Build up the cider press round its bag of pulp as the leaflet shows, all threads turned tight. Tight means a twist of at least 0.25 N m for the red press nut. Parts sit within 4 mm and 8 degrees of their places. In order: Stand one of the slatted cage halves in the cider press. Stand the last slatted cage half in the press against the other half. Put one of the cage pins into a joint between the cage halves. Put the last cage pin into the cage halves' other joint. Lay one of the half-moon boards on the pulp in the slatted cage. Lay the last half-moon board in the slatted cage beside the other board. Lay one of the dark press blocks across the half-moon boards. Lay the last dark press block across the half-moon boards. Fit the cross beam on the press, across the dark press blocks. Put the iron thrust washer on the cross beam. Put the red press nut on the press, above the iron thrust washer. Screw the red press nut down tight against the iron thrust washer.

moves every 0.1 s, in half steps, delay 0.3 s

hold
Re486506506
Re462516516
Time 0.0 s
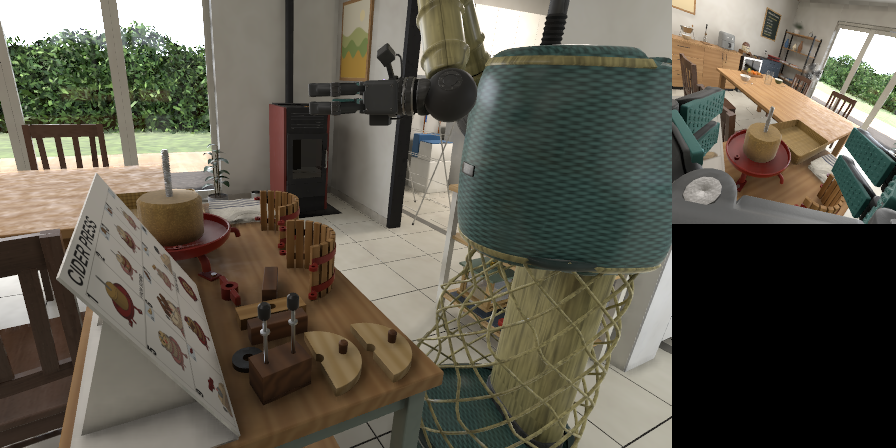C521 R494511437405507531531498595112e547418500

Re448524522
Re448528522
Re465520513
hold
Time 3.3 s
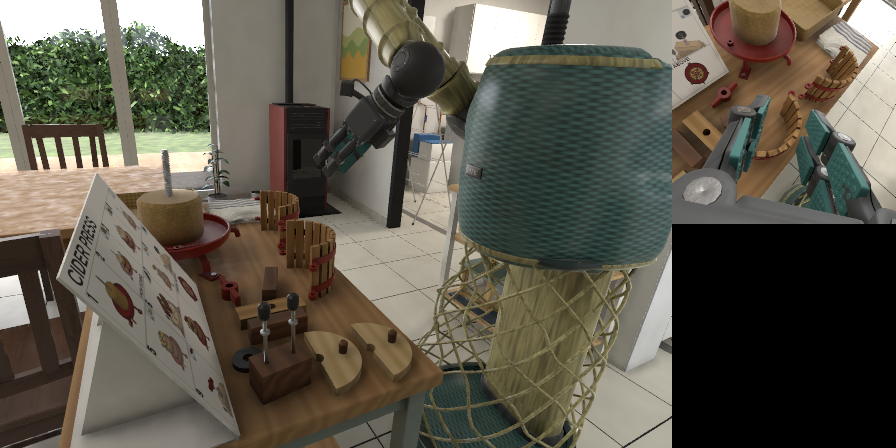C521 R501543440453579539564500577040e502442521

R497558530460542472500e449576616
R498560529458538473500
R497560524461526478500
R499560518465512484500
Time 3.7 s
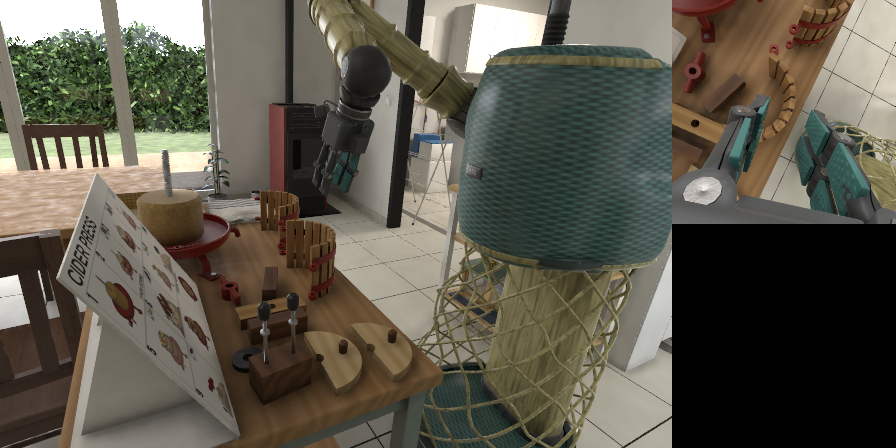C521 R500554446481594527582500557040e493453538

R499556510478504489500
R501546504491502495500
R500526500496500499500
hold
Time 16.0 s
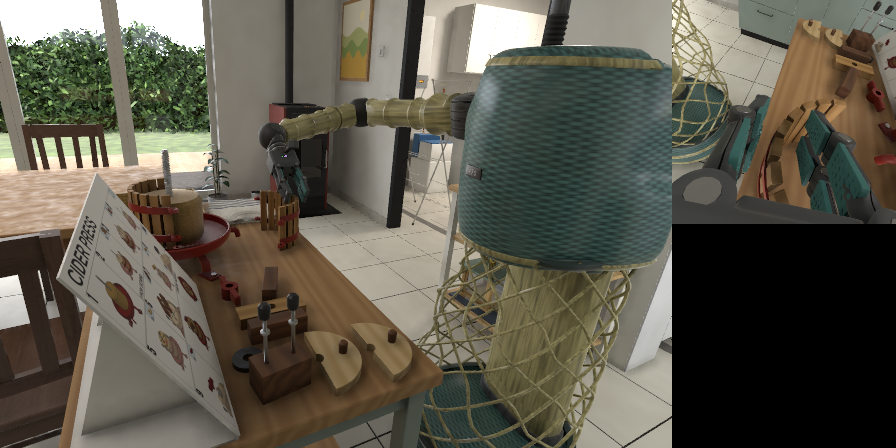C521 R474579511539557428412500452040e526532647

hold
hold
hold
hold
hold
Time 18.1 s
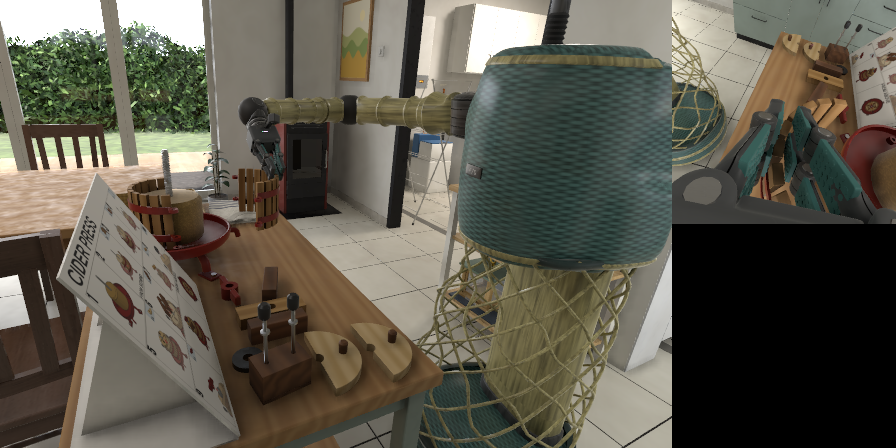C521 R458558498540557428412501452013e511529634

R425480436499504502500
R423490436499506502500
R429502442
R442512450
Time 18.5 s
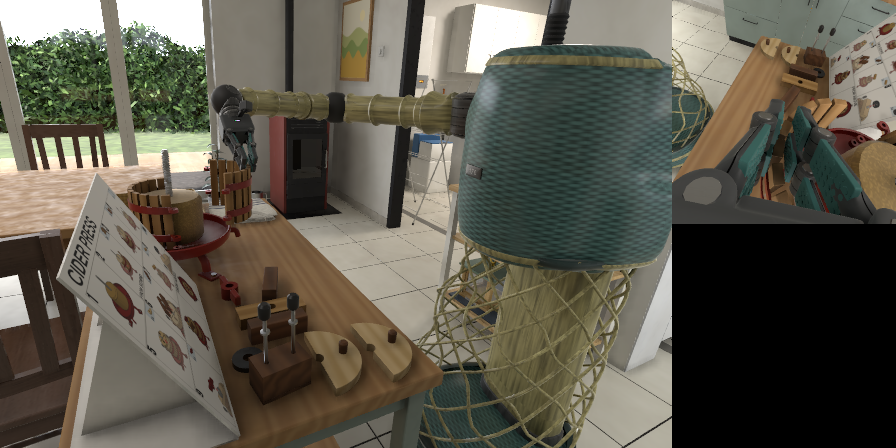C521 R445552486539557428412501453013e500527622

R463520468
R483522487
R494514498
R500504500
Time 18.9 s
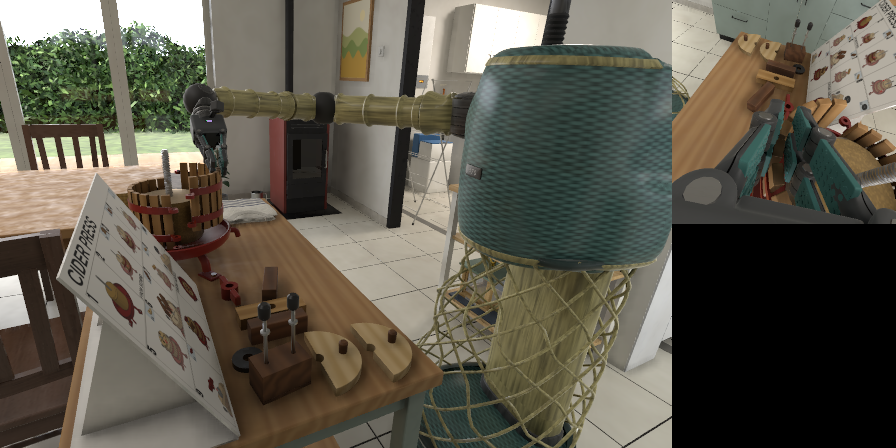C521 R431553474538557427411501455013e490527607

hold
hold
R502508501500502500500
R502518501
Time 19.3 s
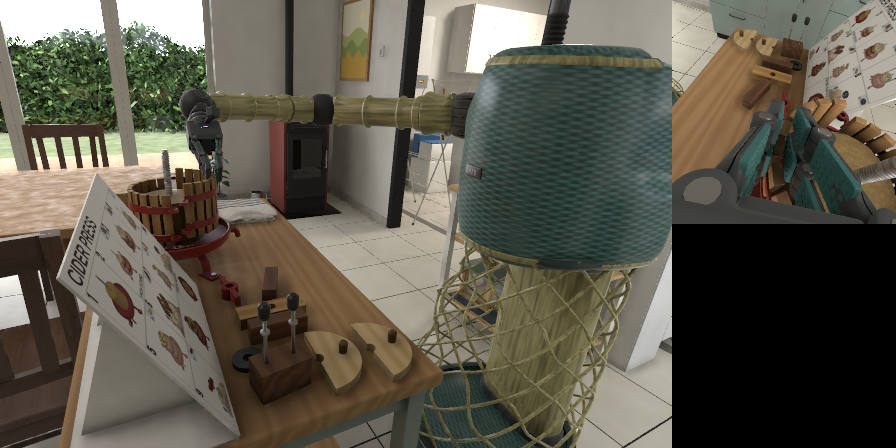C521 R429556473537557427411501455013e489528605

R502524501501502498500
R502520499
R497512497
R490502493
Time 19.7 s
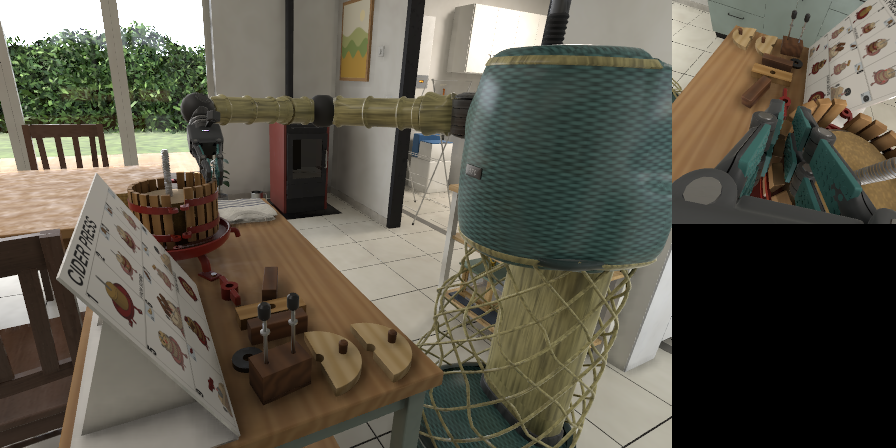C521 R430559473537557426410502456013e489529605

R484498491
R484498489
R486498492
R488498492499502502500
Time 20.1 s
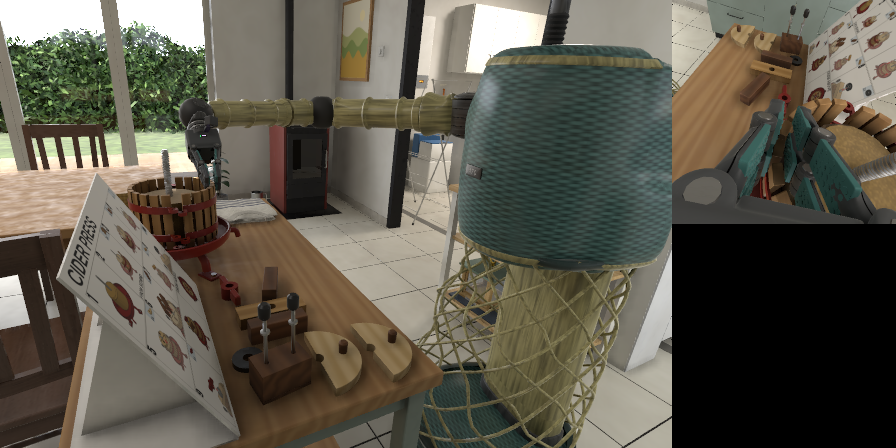C521 R427561472537557427410502456013e488530603

R493498496
hold
hold
R501500498500500500515
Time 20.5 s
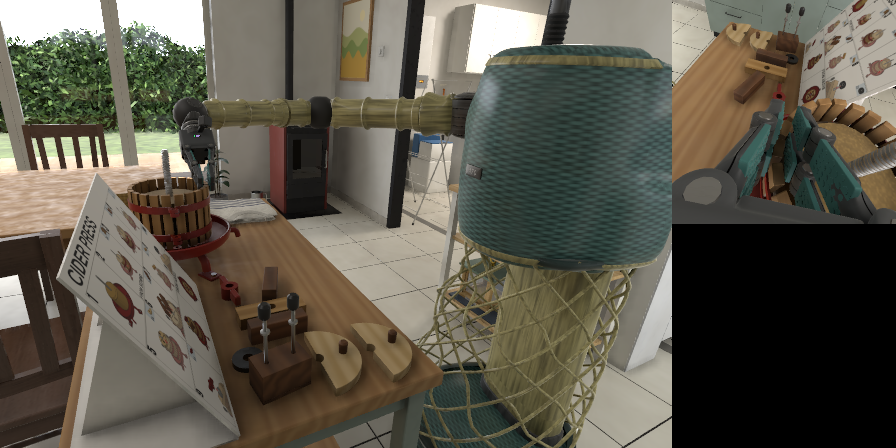C521 R425561471537557426410502457013e487530601

hold
hold
hold
R502496501
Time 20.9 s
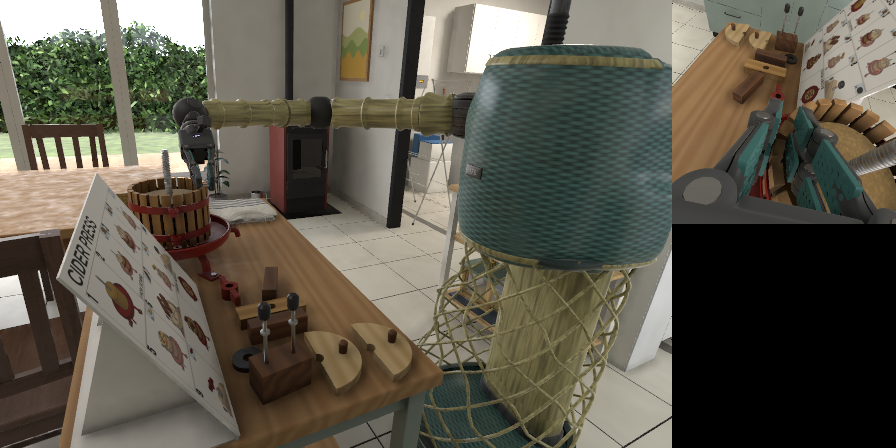C521 R425561471537557426410502457024e487530601

R501472498
R504446495500500500506
R513426477500506500500
R526418453500516500500
R540434428499526502500
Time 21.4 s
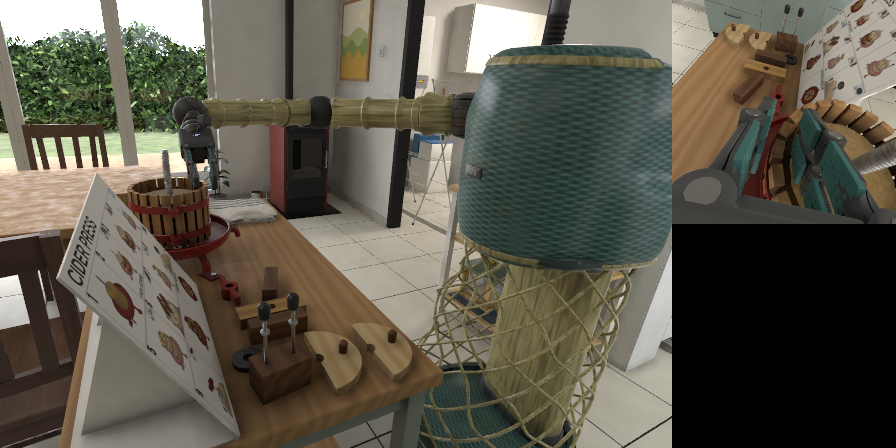C521 R425559471537557426410502457028e487530601

R550460415499534502500e504472507
R555486406500538500500e501474502
R554502401498540499500
R554510399498540501500
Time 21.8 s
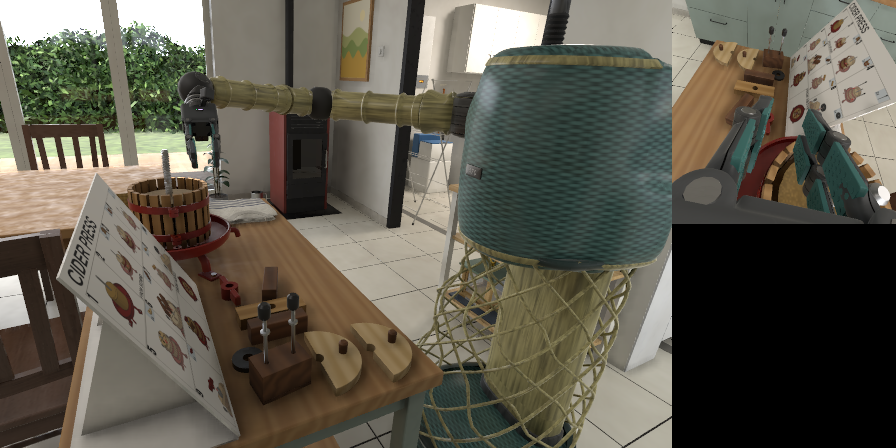C521 R430544461528557423406502467034e487522601

R555520404498540501500
R546514420498534501500
R537512438499526502500
R530512446500522500500
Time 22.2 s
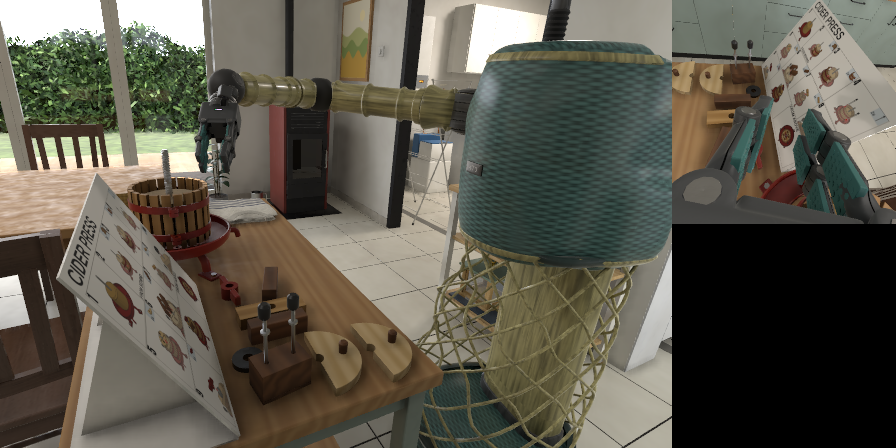C521 R441543441505557418400502495034e486514599

R530512448500522500500
R532512447500520500500e491464445
R532510449500520500500e484510454
R527514450500522500500
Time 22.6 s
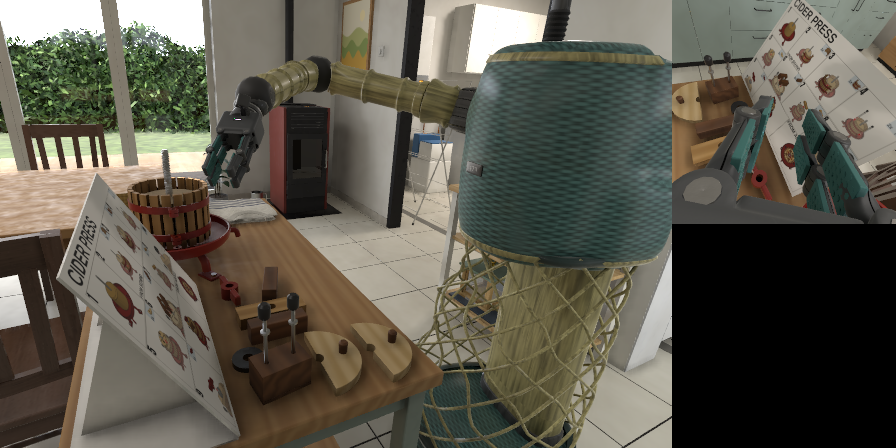C521 R449546426487556418401501517034e484497590

R531514438499526502500
R546522415499534502500e467542401
R551522402499540502500
R552522401499540502500
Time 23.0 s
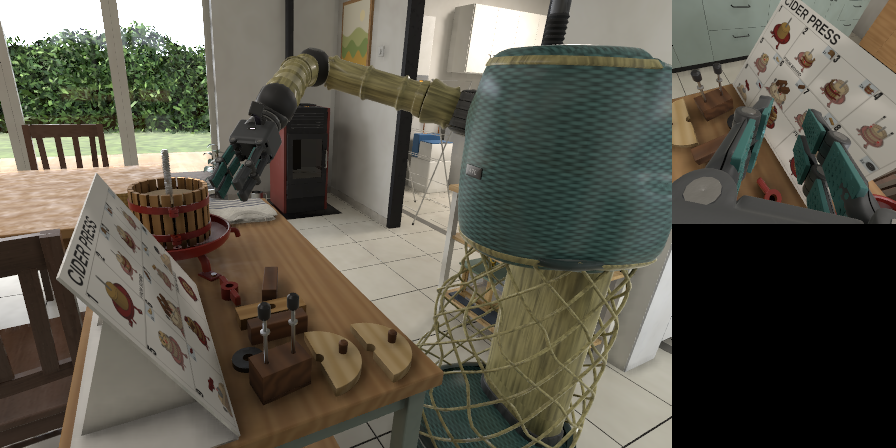C521 R456549414472556422406501534034e479497575

R551522402499540502500
R553524403499540502500
R554526401499540502500
R552528401499538502500
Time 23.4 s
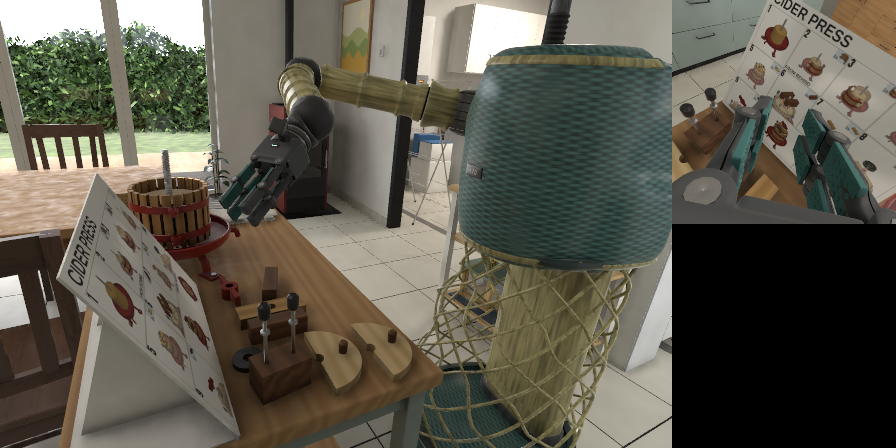C521 R466553396454555431417500555034e474503554

R544526413499528502500
R538526428502518501500
R522524452
R508524473
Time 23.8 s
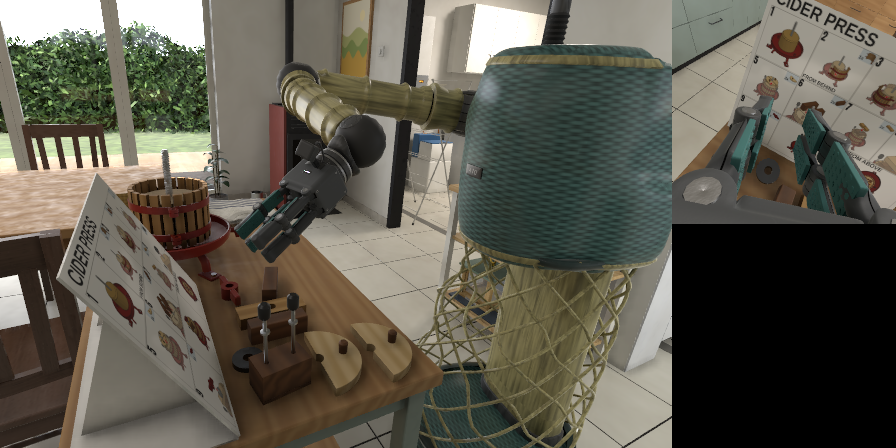C521 R477558375436554446436501577034e475508519

R498518491
hold
R500502500
hold
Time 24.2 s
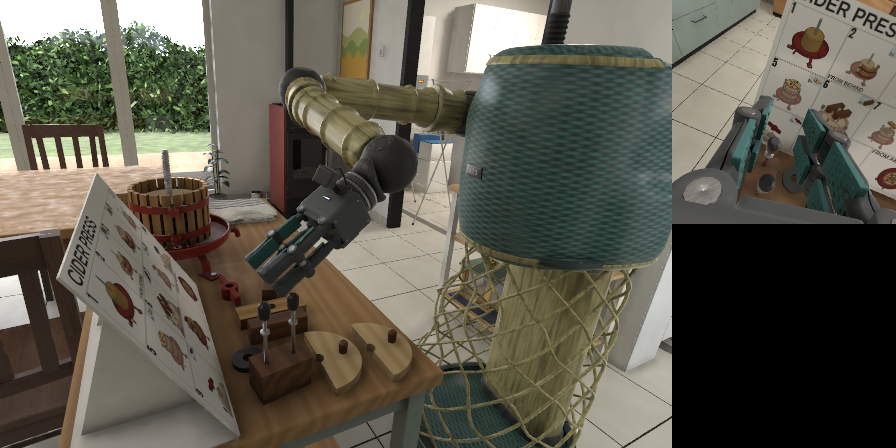C521 R482564363431555452442500582034e479512502

hold
R499500502
hold
R499500504
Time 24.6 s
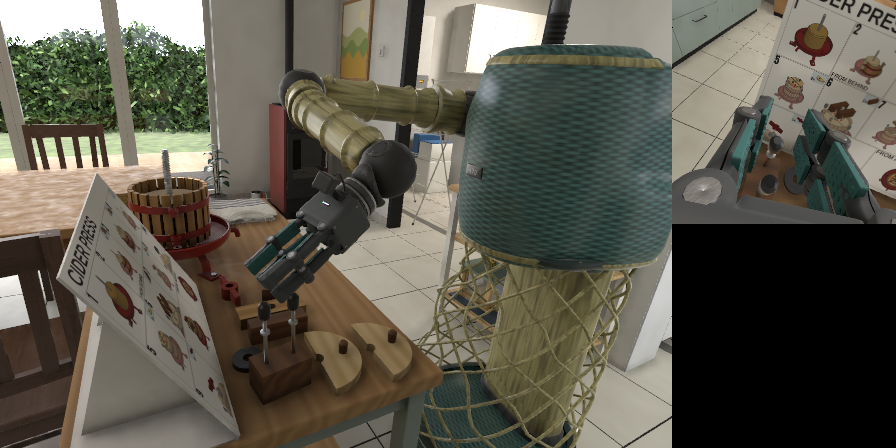C521 R482565363432554452442500581034e479512502

hold
hold
hold
R495514494498502499500
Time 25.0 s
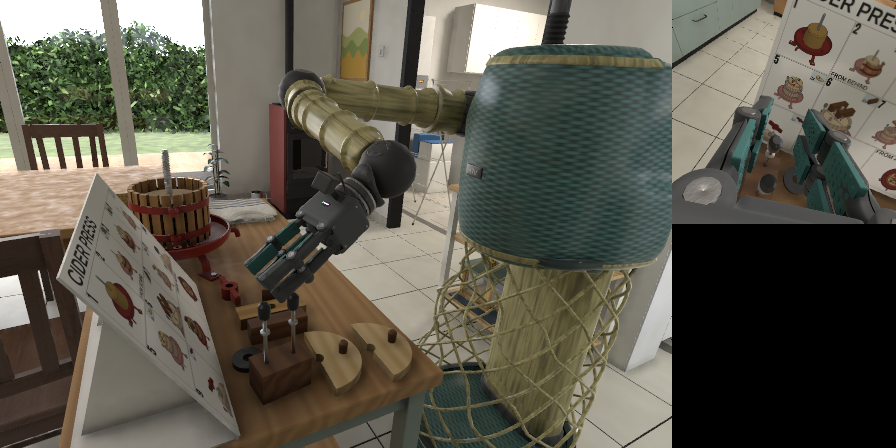C521 R482565364432555451442500581034e478512502

R491530489
R489538486
R490532491
R497520497
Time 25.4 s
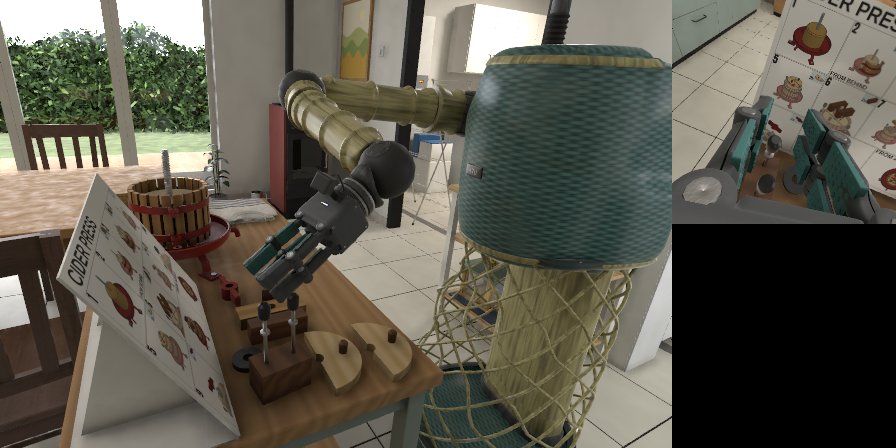C521 R481567363431554452443501582034e478514502

hold
R500500500
R501500498500500500466
hold
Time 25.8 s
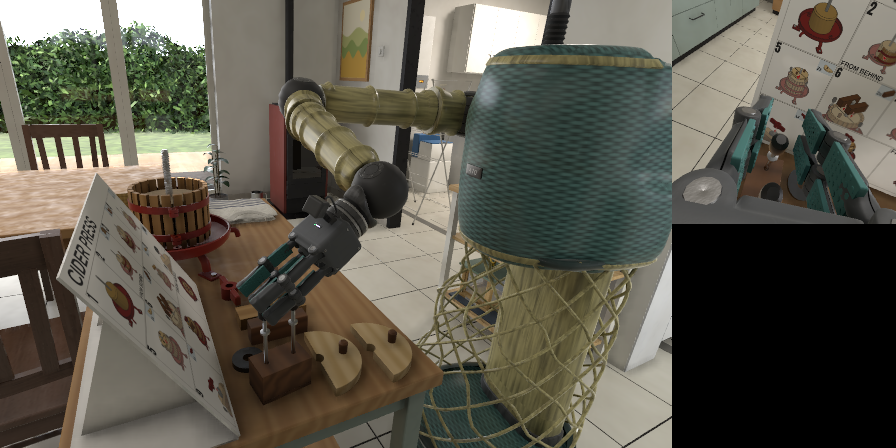C521 R479573361431554452443501582034e479517501

hold
hold
hold
R500498500
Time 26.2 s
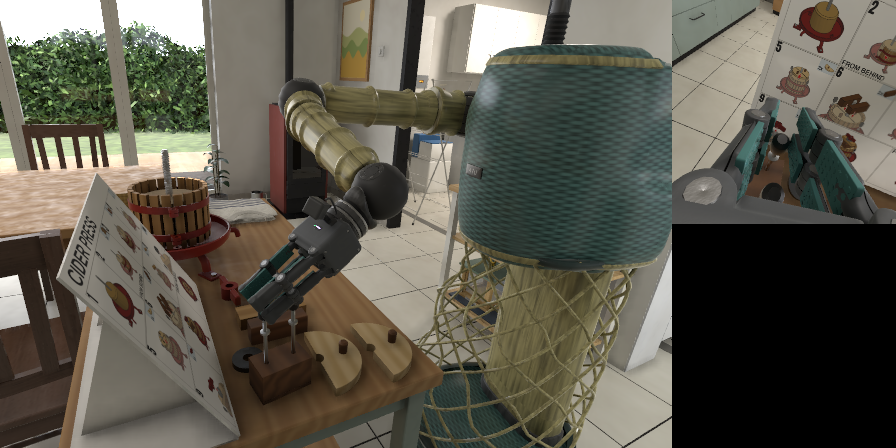C521 R479573361431554452443501582017e479517500

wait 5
R501500498
hold
hold
hold
R500474500
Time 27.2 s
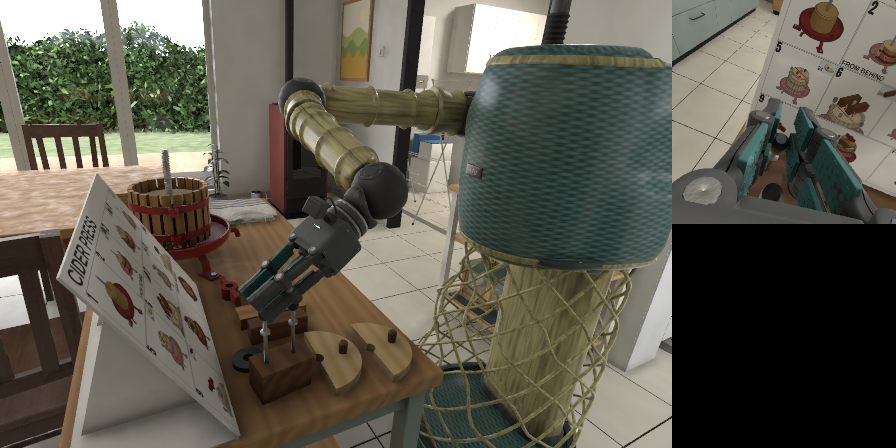C521 R479573361431554452443501582016e479517500

R500446500
R498420506
R492410514500502500500
R472412533500508500500
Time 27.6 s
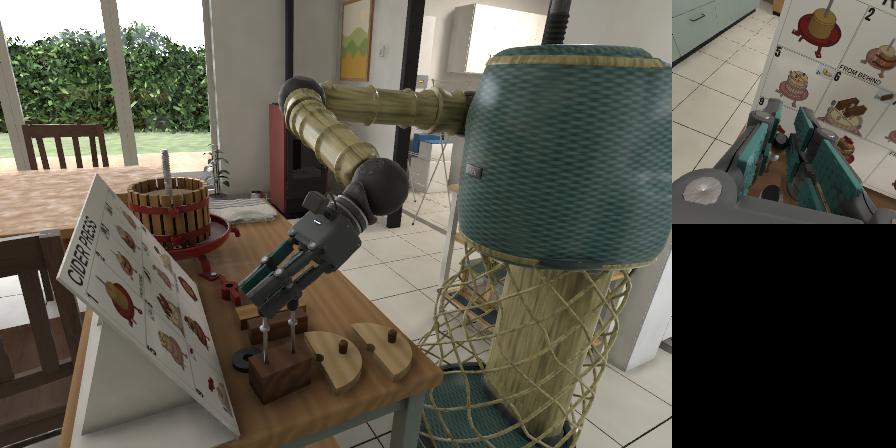C521 R479569361431554452443501582016e479516500

R454428557500514500500
R443446575500516500500
R436462583500518500500
R434470585500518500500e489490568
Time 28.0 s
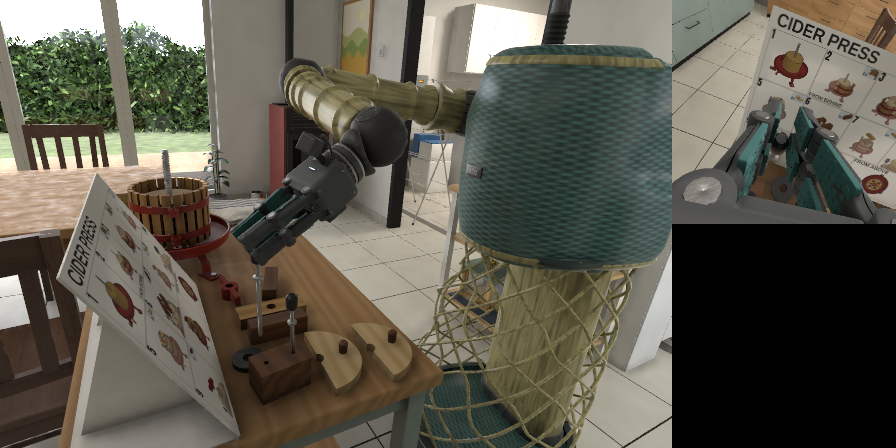C521 R475551366430554454446501584016e478505505

R434470585502518501500
R434472585502518501500
R435472585500518500500
R435474585500518500500
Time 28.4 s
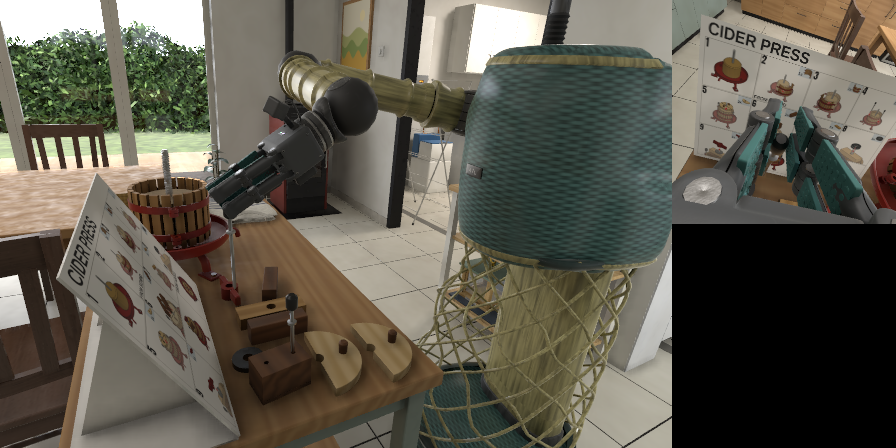C521 R461543384425554463457501590016e476500520

R433472587500518500500
R433472587502518501500
R435474585502518501500
R434474585500520500500e503496559
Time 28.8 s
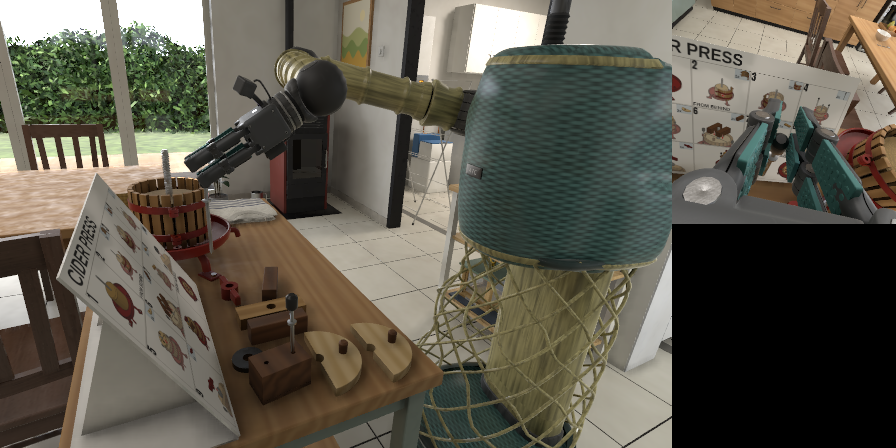C521 R447537403420554474469501595016e475497535

R434474585501518498500e504500557
R433476587501516498500
R436476583500512500500
R446482572
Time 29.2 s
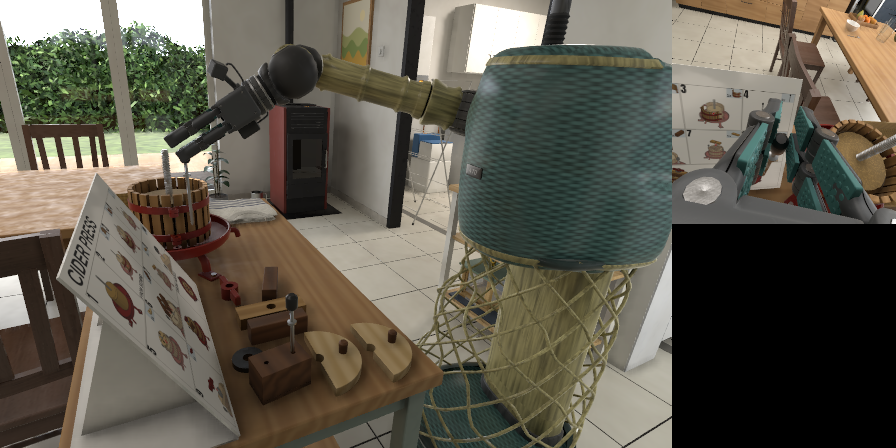C521 R432531421418555485482501598016e475495549

R459490555
R476502533
R490510514
R498508501
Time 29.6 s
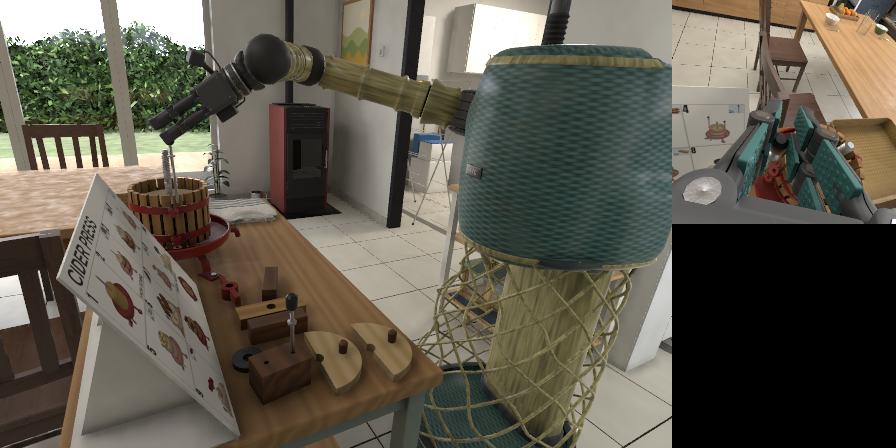C521 R418527439417555490489501599016e477494565

R501502498
hold
hold
R501512498499500502500
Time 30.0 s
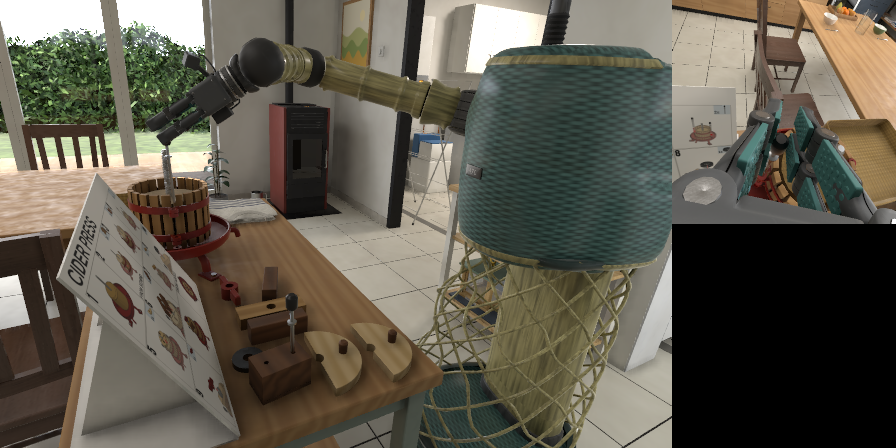C521 R417528441417555490489500599016e478495567

R501524498499500504500
R501532498
R500534500
R502546499
R502560499
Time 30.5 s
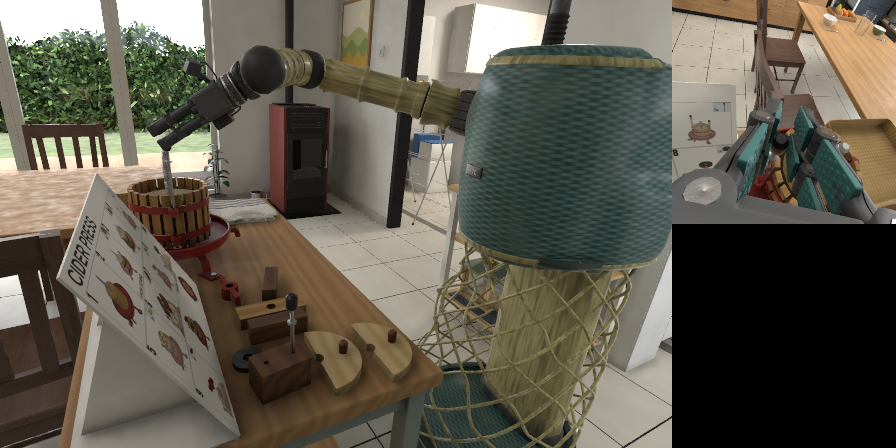C521 R417533441416554490489501599016e477497567

R500564500e494536500
R500558500e494536498
R502550501
R502540499
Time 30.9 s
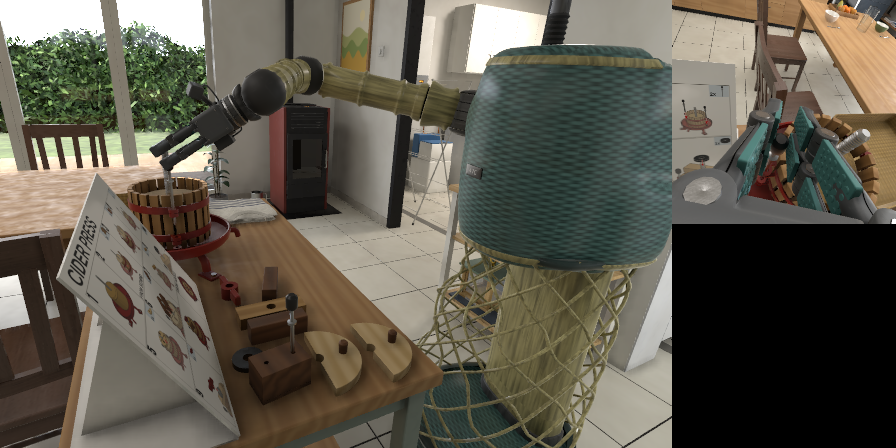C521 R417544441416554490489501599016e476503566

R502532499
R500526500
R500514500
hold
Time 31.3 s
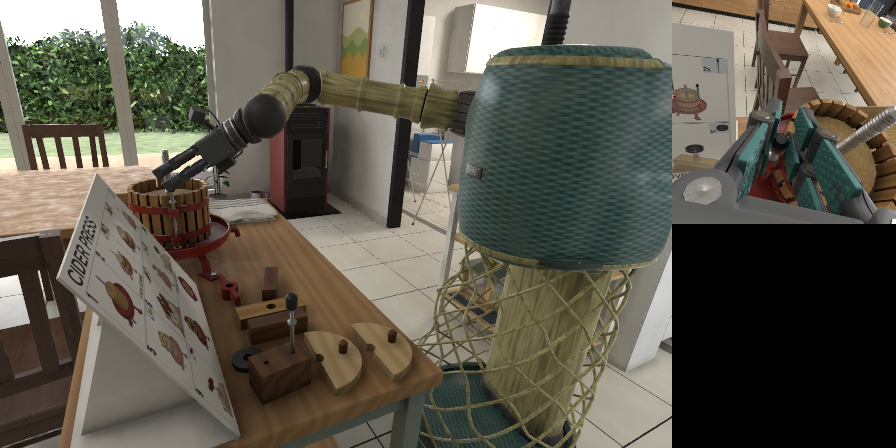C521 R417553441416554490489501599016e475507566

hold
R502500501500500500510
R500500500500500500509
hold
